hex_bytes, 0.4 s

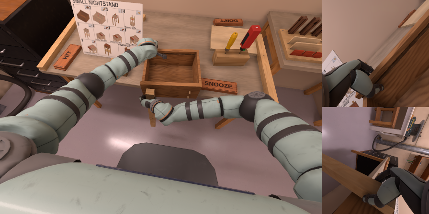R -69 576 323, 8 58 81, -100 5 6, 33, tips 17 13 104, 15 59 105, 4 59 105. L -42 535 596, 2 97 26, -9 26 -96, 13, tips 13 -26 103, 18 -52 106, 1 -52 107. Base. Head 9 58. Camera 1351, -2 91 42, 100 2 0

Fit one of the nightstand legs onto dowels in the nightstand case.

7FE7EF7FC7EF7FB785C71800800800800800800800800800800800800800800800FE47E87F07F7800800800800800800800800800800800
